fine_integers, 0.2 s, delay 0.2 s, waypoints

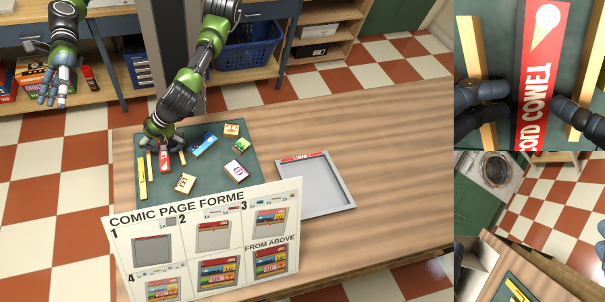R 472 -213 256, 81 -18 -56, -51 -69 -51, 126, tips 0 -75 146, 12 74 147, -12 74 147. L 454 35 26, 0 0 -100, 23 -97 0, 34, tips 0 26 130, 12 -25 131, -12 -25 131. Base. Camera 966 219 794, -56 2 -83, -2 100 4
47208,-21267,25629,-23538,11099,-13488,12610,0,-7485,14559,1152,7362,14674,-1152,7362,14674,45400,3522,2638,-31192,-3622,9,3410,0,2617,12974,1151,-2518,13086,-1152,-2488,13091,0,0,0

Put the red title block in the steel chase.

47158,-21248,25651,-23562,11021,-13464,12610,0,-7483,14560,1151,7361,14675,-1151,7361,14675,45413,3467,2634,-31234,-3475,-56,2200,0,1950,12974,1152,-1857,13084,-1151,-1827,13089,10,10,6
